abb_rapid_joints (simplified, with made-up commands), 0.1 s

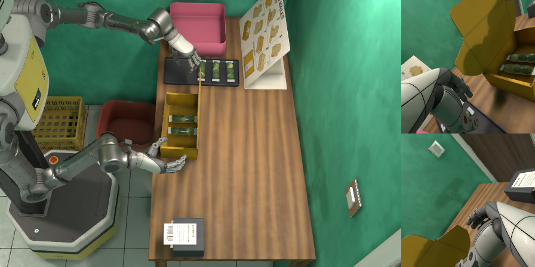R joints -2 1 -21 125 -7 -53 101, 591 -104 992, 60 77 -22, 72 -64 -26, 79, tips 11 3 134, 25 98 136, 7 98 136, -12 99 131. L joints 13 46 -13 116 47 -67 7, 606 337 922, 9 -5 -100, -89 45 -10, 41, tips 14 -22 134, 25 -79 136, 6 -80 135, -11 -80 131. Torso joints 785. Base. Camera 668 -899 2418, 1 52 -85, 100 4 4
T_ROB_R: MoveAbsJ [-1.6,0.6,-20.8,125.0,-7.5,-53.1,101.4], v10, fine, tool0;
T_ROB_R: g_MoveTo 79.4;
T_ROB_R: Set_thumb [10.7,2.8,134.2];
T_ROB_R: Set_index [24.7,98.4,135.6];
T_ROB_R: Set_middle [6.7,98.3,135.5];
T_ROB_R: Set_ring [-11.7,98.7,131.3];
T_ROB_L: MoveAbsJ [13.3,46.1,-13.4,115.7,47.0,-67.2,6.6], v10, fine, tool0;
T_ROB_L: g_MoveTo 41.4;
T_ROB_L: Set_thumb [13.9,-21.8,133.9];
T_ROB_L: Set_index [24.7,-79.3,135.8];
T_ROB_L: Set_middle [6.1,-79.7,135.4];
T_ROB_L: Set_ring [-11.5,-80.4,131.4];
Set_torso [784.8];
Set_base [0.0,0.0,0.0];

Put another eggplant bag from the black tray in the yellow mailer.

T_ROB_R: g_MoveTo 79.3;
T_ROB_R: Set_thumb [10.5,2.9,134.2];
T_ROB_R: Set_index [24.7,98.6,135.6];
T_ROB_R: Set_middle [6.6,98.5,135.5];
T_ROB_R: Set_ring [-11.7,98.9,131.3];
T_ROB_L: MoveAbsJ [13.7,43.5,-12.6,111.9,38.8,-67.2,13.0], v200, fine, tool0;
T_ROB_L: Set_thumb [13.7,-22.0,133.9];
T_ROB_L: Set_index [24.7,-79.2,135.8];
T_ROB_L: Set_ring [-11.4,-79.8,131.3];
Set_base [0.0,0.1,0.0];
